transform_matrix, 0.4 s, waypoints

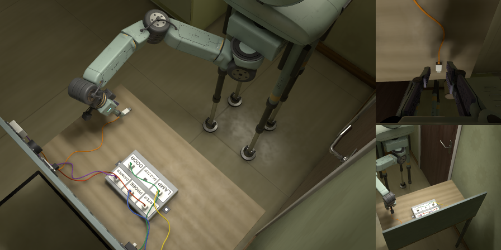R 662 -262 68, -34 5 -94, -15 -99 0, 36. Camera 1004 316 1250, -35 -25 -90, -63 77 3
matrix: 0.927 -0.150 -0.345 0.662 -0.140 -0.989 0.053 -0.262 -0.349 -0.001 -0.937 0.068; gripper: 0.036

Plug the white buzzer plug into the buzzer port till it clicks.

matrix: 0.926 -0.158 -0.344 0.647 -0.148 -0.988 0.056 -0.261 -0.348 -0.001 -0.937 0.026; gripper: 0.030
